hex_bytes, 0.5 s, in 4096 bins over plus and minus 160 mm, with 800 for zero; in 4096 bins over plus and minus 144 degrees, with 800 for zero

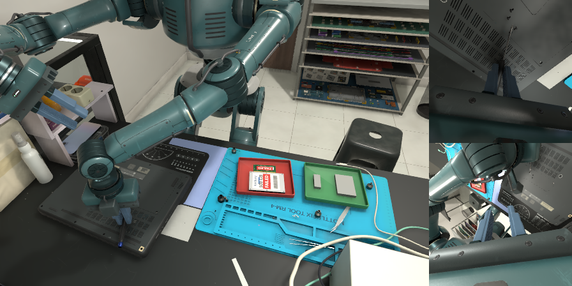R -297 326 449, 60 79 13, -77 62 -17, 28. L -241 574 368, 0 100 1, 100 -1 9, 10. Base. Camera 625, -2 67 74, 100 3 0

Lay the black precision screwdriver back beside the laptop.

800800800800800800BF07FC7F486F7FD803804FFF800800800
